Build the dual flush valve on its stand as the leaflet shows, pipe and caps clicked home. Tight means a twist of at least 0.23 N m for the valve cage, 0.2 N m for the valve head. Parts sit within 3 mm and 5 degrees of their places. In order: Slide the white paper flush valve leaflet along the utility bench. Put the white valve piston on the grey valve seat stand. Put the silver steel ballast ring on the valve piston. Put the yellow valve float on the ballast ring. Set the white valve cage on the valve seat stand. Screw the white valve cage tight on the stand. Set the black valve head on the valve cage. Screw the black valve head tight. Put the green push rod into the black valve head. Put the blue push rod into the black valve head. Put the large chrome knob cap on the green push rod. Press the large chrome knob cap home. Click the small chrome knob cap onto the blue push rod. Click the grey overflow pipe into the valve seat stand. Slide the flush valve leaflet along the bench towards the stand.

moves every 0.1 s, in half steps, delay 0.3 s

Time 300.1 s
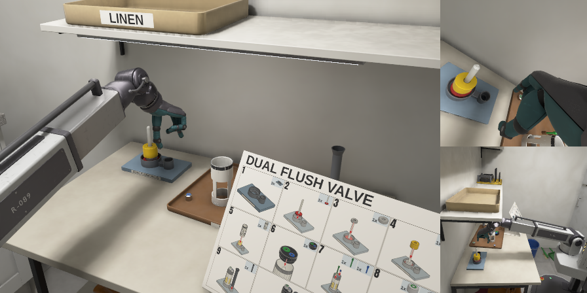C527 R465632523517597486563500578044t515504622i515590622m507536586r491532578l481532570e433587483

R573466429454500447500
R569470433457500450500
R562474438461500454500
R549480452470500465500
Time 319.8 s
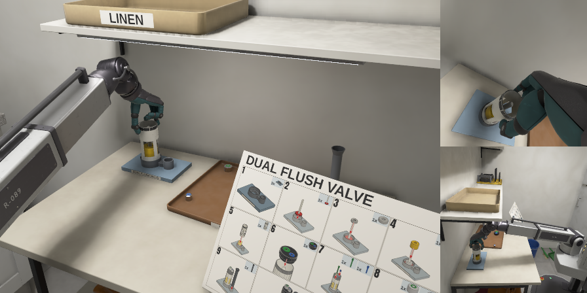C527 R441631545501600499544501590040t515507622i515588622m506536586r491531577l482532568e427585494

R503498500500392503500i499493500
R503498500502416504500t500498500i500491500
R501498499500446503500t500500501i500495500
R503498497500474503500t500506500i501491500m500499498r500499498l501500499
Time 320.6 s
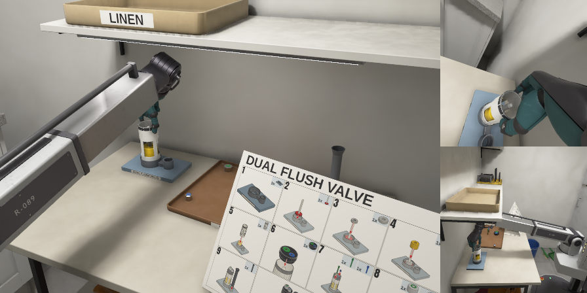C527 R441631545500600501436500577032t515510622i515580623m506536586r491531578l482532569e451585503

R501500499500590500500m501498496r500499496l501499496
R503500497501606501500t502510499m501499496r500499496l501499496
R503500497501612501500m500499496r500499496l500499496
R503500497501614499500t503510499m500499496r500499496
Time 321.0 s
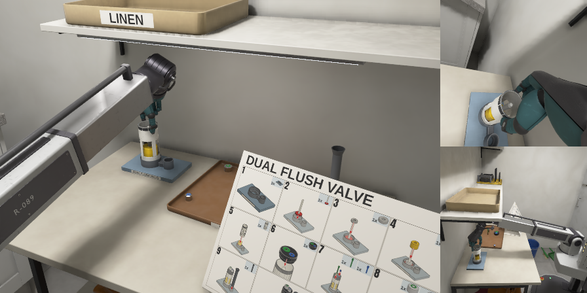C527 R441631545500600500467501594030t514511622i515579623m506533581r492530573l484531564e442585496

R501500499501614499500m500499496r500499496
R501500499501614499500i501484499m500499496r500499496l500501499
R501500499501614499500
R501500499501616499500
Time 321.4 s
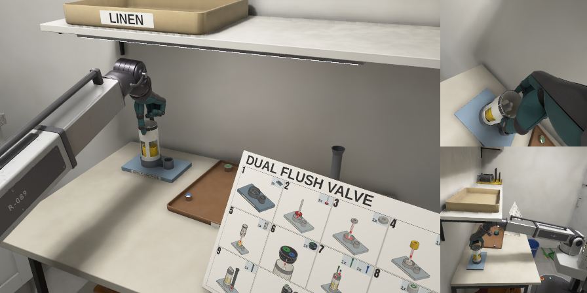C527 R441632545499600499544501590029t514512622i515580623m507532576r492529569l484530559e424585495

R501500499500616497500t503510499m500501498r500500497l500501499
R500500500499616499500
R500498500500612500500
R500498500500592500500m500501498r500501498
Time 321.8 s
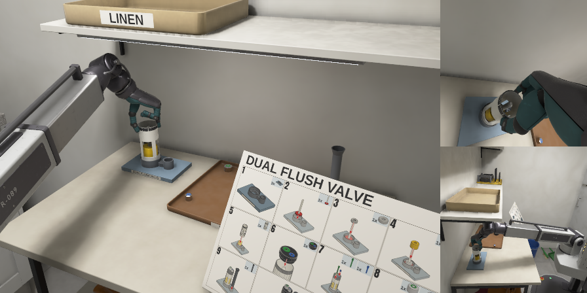C527 R442632544499600501596501529029t515511622i515579623m507531573r492528566l483531558e412585510

R500498500499568499500
R501498501499536499500
hold
R501498501
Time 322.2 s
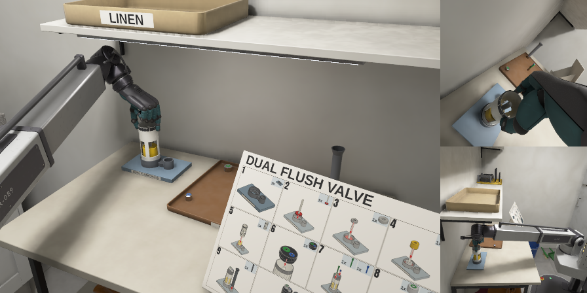C527 R441632544500600501591501459030t515511622i515579623m507532570r492528564l483531556e412585528

hold
Rt502508499i501489499
R501498501500498500500t501503500i500496500
R501498501500494500500t500499500i500501500r500499500
R501498501500492500500r500499500
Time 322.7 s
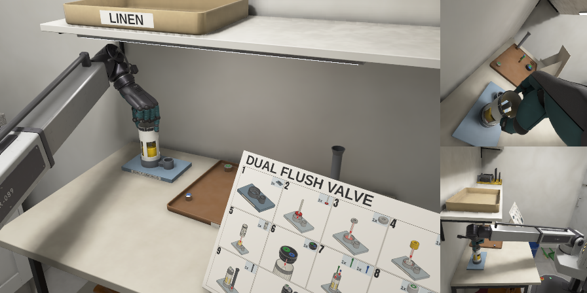C527 R441632544500600500587500450030t515511622i515579623m507533570r492529564l483531556e412585530

R503498500501488499500t500499500r500500499
R503500500501474499500t500499500i501500500r500501500
R501500499500456500500t500496500i500502500
R501500499500432500500t500494499i501507499m500500505r500500503l500499504
